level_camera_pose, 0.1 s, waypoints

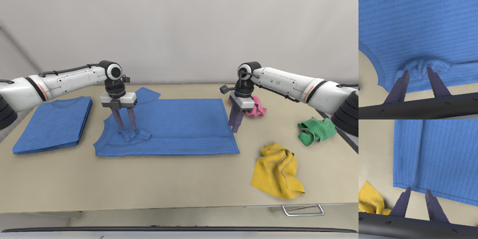R 256 504 377, 1 97 -25, -1 25 97, 40. L -245 497 377, -1 98 -20, 100 0 -3, 50. Base. Head 0 50. Camera 1367, 0 77 64, 100 0 0
R564626344501597475499525597040 L439624344499598480600500497050 B500500500 E500500

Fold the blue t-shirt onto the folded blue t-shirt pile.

R564620342500597476499524597040 L436619341499599486599499486050 E499499
